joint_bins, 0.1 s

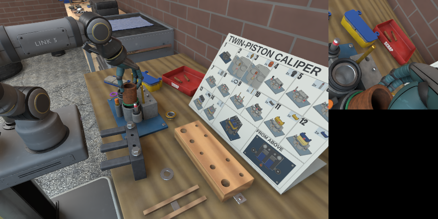R joints -60 -47 -59 119 -35 62 -8, 371 -88 139, -16 -6 -99, 93 33 -17, 40, tips 13 14 105, 21 66 105, 6 67 105. Torso joints 454. Base. Camera 252 -620 457, 33 72 -62, 90 -44 -3

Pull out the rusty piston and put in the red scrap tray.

129 124 132 126 128 130 129 79 128 128 128 128 128 128 128 128 128 128 128 128 128
